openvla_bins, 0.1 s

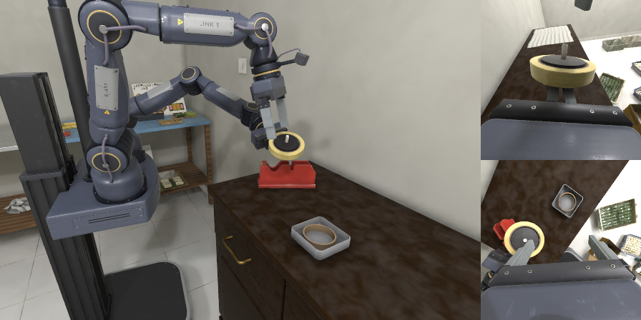R 94 -81 651, 24 93 28, -39 35 -85, 110. L 136 -19 796, 44 64 -63, -90 33 -30, 7. Base. Camera 457, 0 -92 -38

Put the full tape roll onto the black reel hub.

127 129 125 128 128 128 255 130 126 135 141 128 127 1 128 128 128
